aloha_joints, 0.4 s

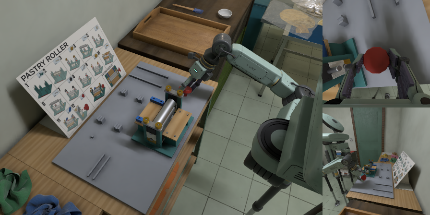R joints 105 76 -69 117 -82 89 33, 595 -269 74, 39 26 -88, -29 -87 -39, 56. Torso joints 619. Camera 345 428 845, 29 -56 -77, -88 -47 0
[1.828, 1.328, -1.209, 2.041, -1.435, 1.547, 0.577, 0.47, 0.619]

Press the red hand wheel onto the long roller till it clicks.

[1.740, 1.341, -1.187, 1.785, -1.160, 1.658, 0.904, 0.38, 0.620]
